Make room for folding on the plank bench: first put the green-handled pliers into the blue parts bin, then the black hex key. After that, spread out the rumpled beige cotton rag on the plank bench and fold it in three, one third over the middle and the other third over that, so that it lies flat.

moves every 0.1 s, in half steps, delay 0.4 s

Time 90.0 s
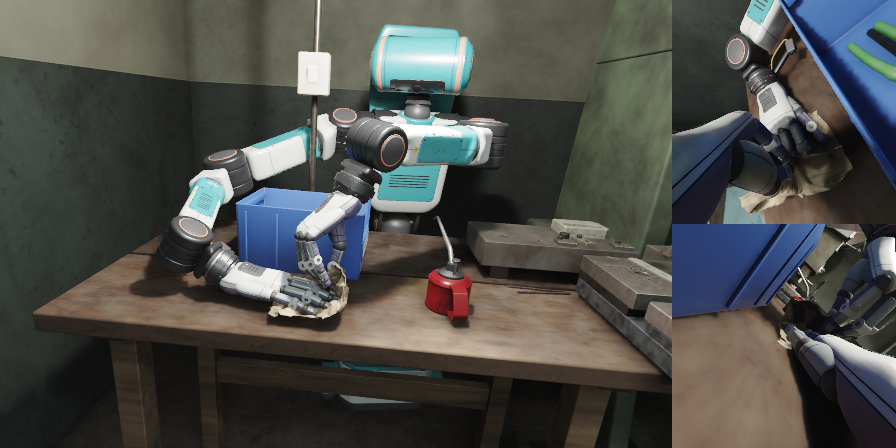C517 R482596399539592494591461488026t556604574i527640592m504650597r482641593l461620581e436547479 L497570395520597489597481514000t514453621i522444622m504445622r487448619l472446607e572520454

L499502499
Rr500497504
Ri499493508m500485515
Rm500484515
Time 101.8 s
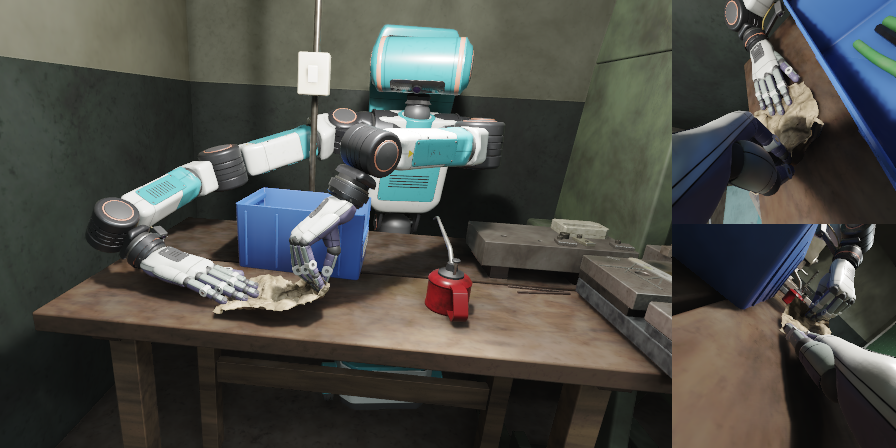C517 R447594404533594493592466480027t556604574i527641591m505651596r482642592l461620581e433544483 L495572395520597488597482516000t514453621i522444621m504445622r487449619l472446607e571520454

Rr500498502
Ri500498502m499496505r500497503
Rm499495505
Ri499496503m499495506r500497504
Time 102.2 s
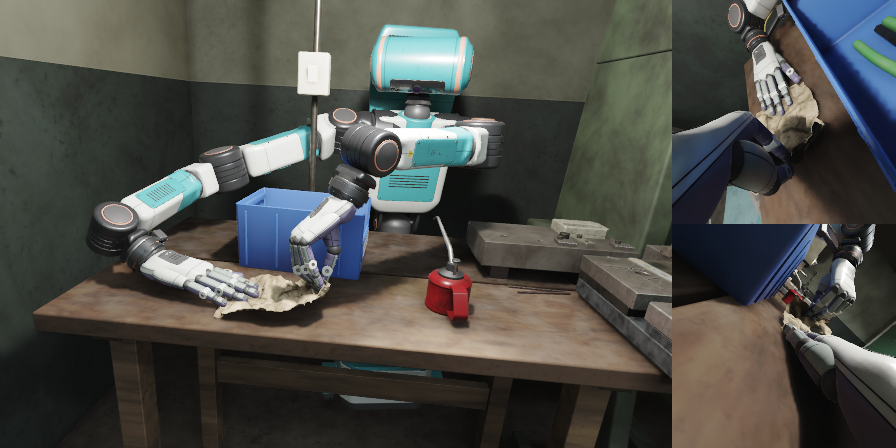C517 R447595404535593492591464480028t556604574i527642590m505652594r483643591l461620581e433544482 L495572395520597488597482516000t514453621i522444621m504445622r487449619l472446607e571520454

R503506503i499496504m499495506r500497504
R507506501m499495507 L497500500
R513506501i500497504m499495507r500497504 L497500500499500501500
R516508501i500497504 L497498500
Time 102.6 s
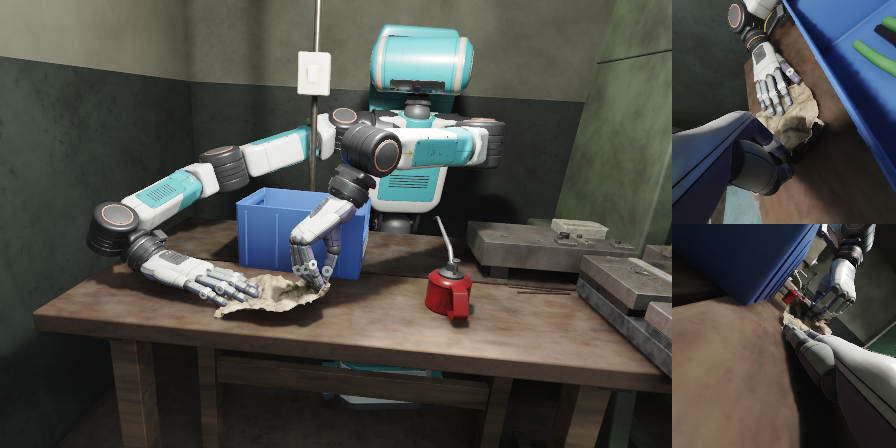C517 R447595404535593492591464481028t556604574i527642590m505652594r483643591l461620581e433545482 L495572395520597488597482516000t514453621i522444621m504445622r487449619l472446607e571520454

R518508501i500497504m500494506 L497498500500500503500
R520508499i500497504r500497503
R523508499 L496500502
R524510501i501497504m501495506 L494500500500500503500
